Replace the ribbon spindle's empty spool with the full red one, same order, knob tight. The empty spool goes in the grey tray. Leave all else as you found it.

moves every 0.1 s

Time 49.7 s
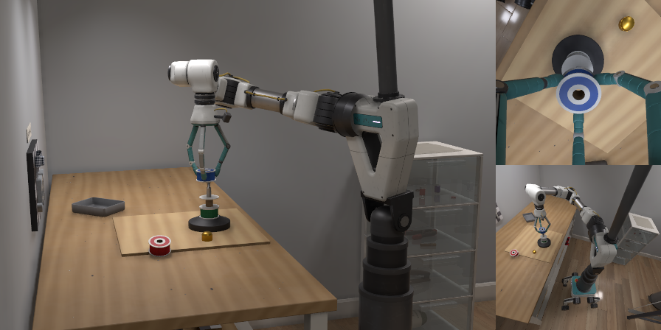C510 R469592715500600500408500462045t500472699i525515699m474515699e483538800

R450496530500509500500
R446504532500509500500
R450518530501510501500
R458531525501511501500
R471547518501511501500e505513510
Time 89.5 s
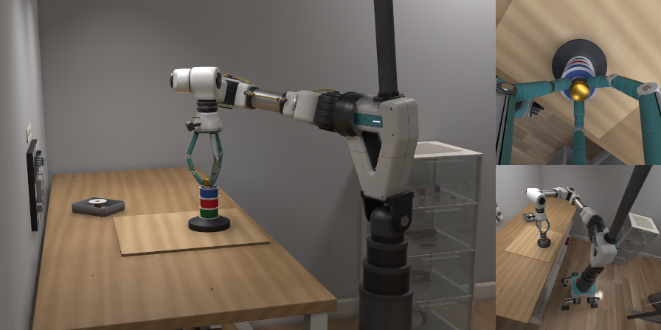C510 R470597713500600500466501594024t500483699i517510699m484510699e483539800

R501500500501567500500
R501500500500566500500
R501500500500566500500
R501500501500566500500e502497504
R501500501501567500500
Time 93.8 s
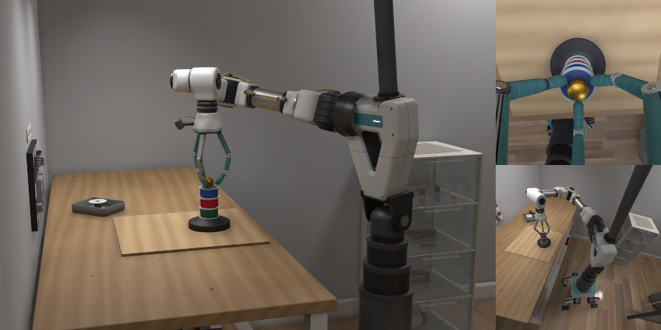C510 R470598714500600500523500597037t500475699i521513699m478513699e483538800

R501499499500430500500e501504504
R502499500499430500500
R502498500499430500500
R502498500500430500500e501503503
R501499500500431501500
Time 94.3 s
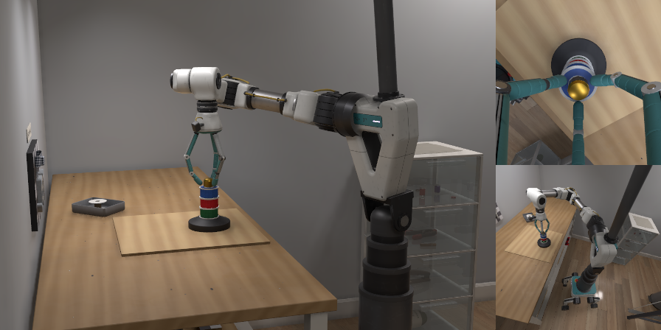C510 R470597714500600500428500569037t500475699i521513699m478513699e483539800

R501499499500431501500
R501499499500430500500
R501498499500430500500e501502503
R501498499500430500500
R502498499500430500500
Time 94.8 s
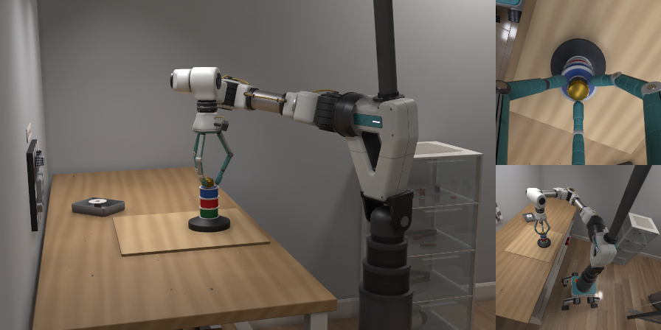C510 R470597714500600500404500473037t500475699i521513699m478513699e483540800

R502499500500434500500
R502499500500453500500
hold
hold
R501499499
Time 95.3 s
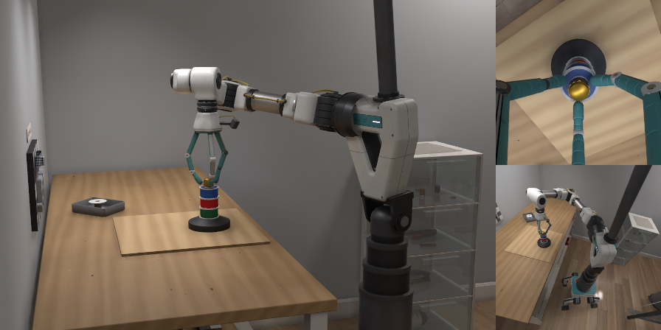C510 R470597714500600500430500429037t500475699i521513699m478513699e483541800

R501499499
hold
hold
Rt500504500i497498500m504498500
hold
Rt500504500i497498500m504498500
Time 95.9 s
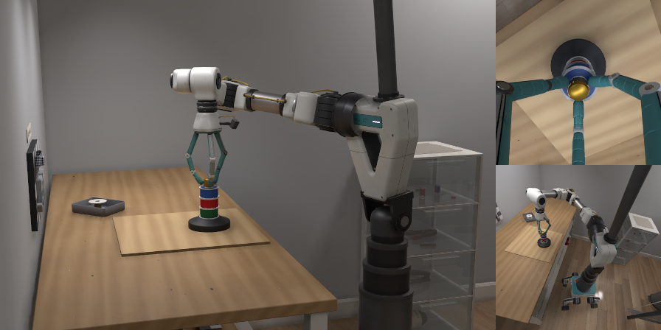C510 R470597714500600500429500429031t500478699i519511699m481511699e483541800

Rt500504500i497498500m504498500
Ri497498500m504498500
Rt500499500i501500500m500499500
Rt500505498i494496498m507496497
Rt500510497i487493496m513492495
Rt500514496i483490494m517490494
hold
R502498500500511500500i484491494m516490494
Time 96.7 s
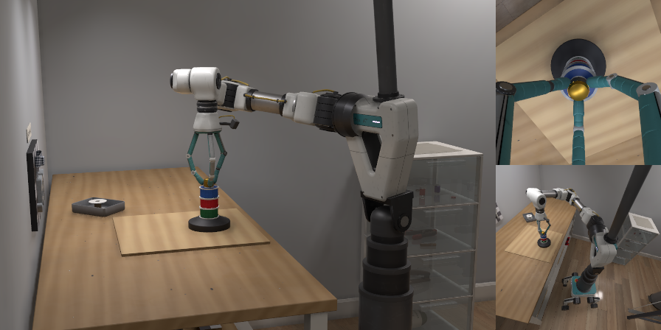C510 R470597714500600500429500429024t500482699i517509699m484510699e483541800

R502498500500532500500e502497502
R502499499500551500500
R502499499500562500500
R501499499500565500500
R501499499500566500500e502497503
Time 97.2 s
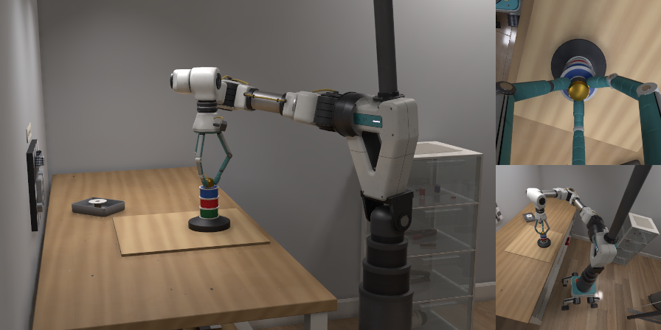C510 R470598714500600500400500499024t500482699i517509699m484510699e483540800

R501498499500566500500
R501498500500566500500
R501499500500566500500
R501499500501566500500e501498501
R501499500501566500500
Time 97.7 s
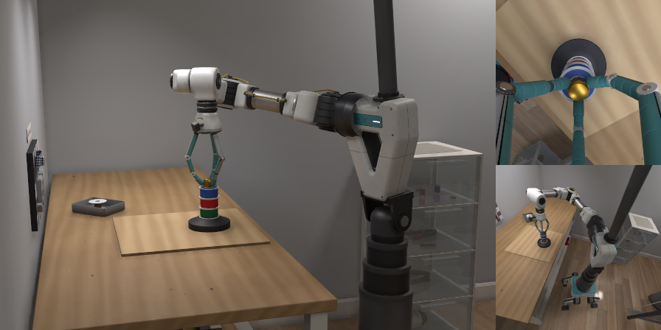C510 R470598714500600500443500582024t500482699i517509699m484509699e483539800

R501499500501566500500
R501499500500566501500
R501499500500566501500e502497503
R502499500500566500500
R502498500500566500500
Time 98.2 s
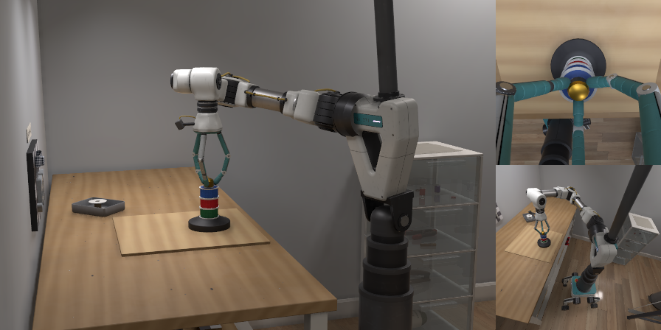C510 R470598714500600500528500596024t500482699i516509699m484509699e484538800

R501499500500566500500
R501499500500566500500i484492494e501498502
R502499500500566500500
R502498500500566500500
R502499500500566500500
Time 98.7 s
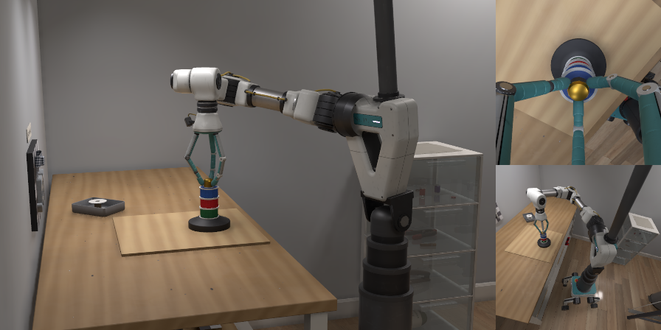C510 R470598714500600500598500521024t500482699i516510699m484509699e484537801

R502499500500566500500e501498502
R502499500500566500500
R502499500500566500500
R502499500500566500500
R501499500500566499500
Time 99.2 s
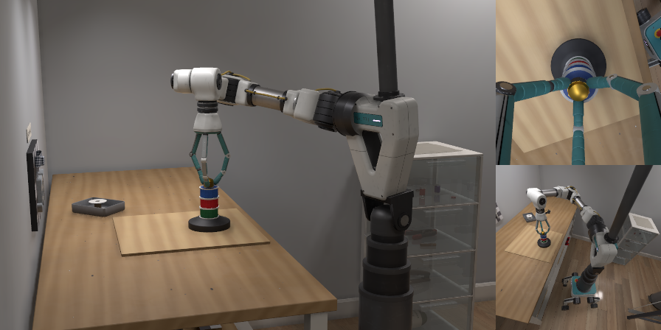C510 R470598714500600500572500431024t500482699i516510699m484509699e484536801

R501499499500566499500
R501499499500566500500
R502499499501554500500
R502498500500533500500
R502499500500514500500
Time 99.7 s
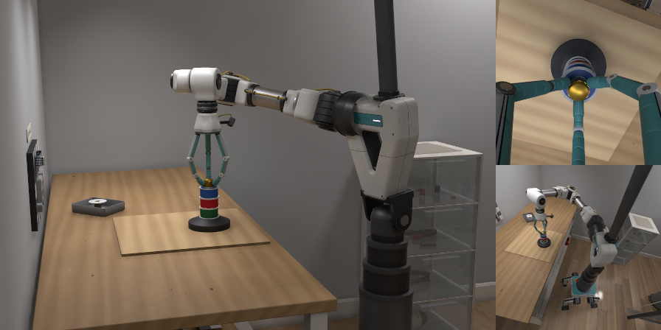C510 R470598714500600500504500400024t500482699i516510699m484510699e484536800

hold
hold
hold
R501498499500496500500t500506498i492495497m508495497
R501498499500489500500t500501500i500500501m500500501
R501499499500470500500t500499500i501500500m499501500
